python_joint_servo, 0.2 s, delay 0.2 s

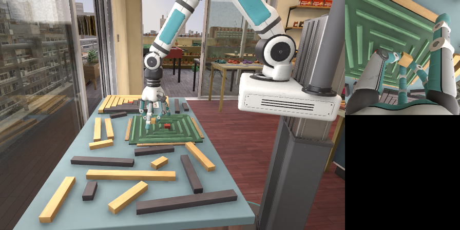R joints -13 33 117 1 30 21, 514 104 74, 0 0 -100, 99 -15 0, 21, tips 0 -18 145, 98 -32 141, 13 17 147, -8 13 143, -91 -29 144. Torso joints 733. Base. Camera 180 906 424, 27 -89 -36, -95 -30 3
arm.servo_j([-0.221, 0.575, 2.038, 0.009, 0.522, 0.360])
arm.gripper.move(0.021)
arm.move_thumb(0.000, -0.018, 0.145)
arm.move_index(0.098, -0.032, 0.141)
arm.move_middle(0.013, 0.017, 0.147)
arm.move_ring(-0.008, 0.013, 0.143)
arm.move_little(-0.091, -0.029, 0.144)
torso.move(0.733)
base.move(0.000, 0.000, 0.000)

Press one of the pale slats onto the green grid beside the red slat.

arm.servo_j([-0.068, 0.533, 2.151, -0.011, 0.457, 0.112])
arm.gripper.move(0.006)
arm.move_thumb(0.001, -0.010, 0.141)
arm.move_index(0.100, -0.033, 0.140)
arm.move_middle(0.006, 0.004, 0.139)
arm.move_ring(-0.008, 0.012, 0.143)
arm.move_little(-0.089, -0.029, 0.145)
